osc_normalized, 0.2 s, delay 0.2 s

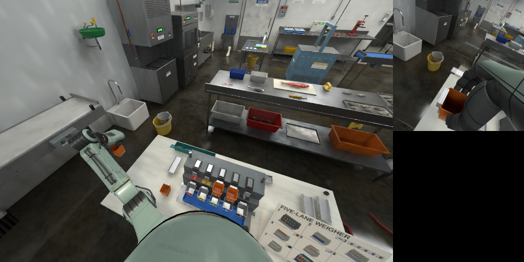R 574 497 384, 8 24 -97, 96 -30 0, 50, tips 19 21 149, 31 90 150, 9 89 150, -14 51 68. Base. Head 3 45. Camera 113 5 995, 70 3 -71, 5 -100 0

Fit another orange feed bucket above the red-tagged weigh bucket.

[0.003, -0.002, -0.002, 0.000, 0.000, 0.000, 0.39, 0.000, 0.000, 0.000, 0.000, 0.000, 0.000, 0.000, 0.000, 0.000, 0.000, 0.000, 0.000, -0.199, 0.009, -0.151, 0.000, 0.000]
